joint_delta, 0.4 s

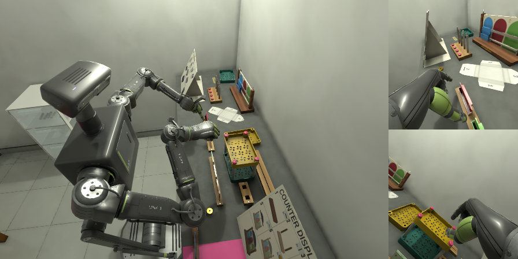R joints 61 6 -69 121 -1 -99 63, 457 91 286, 52 14 -84, 81 23 54, 13, tips 15 27 125, 15 67 126, 7 43 74, -10 40 66, -21 39 59. L joints 80 79 -106 113 34 -79 149, 437 487 98, 41 0 -91, 1 -100 0, 62, tips 15 6 125, 15 -99 126, 7 -43 74, -10 -40 66, -22 -39 60. Torso joints 452. Base. Camera 369 -516 925, 0 72 -69, 99 -8 -8

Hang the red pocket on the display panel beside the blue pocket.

R501499502500502499499499t500500500i500500500m500499499r500500500l501500499 L515462444456493532531499t500500500i500500500m500500500l500500500 T499
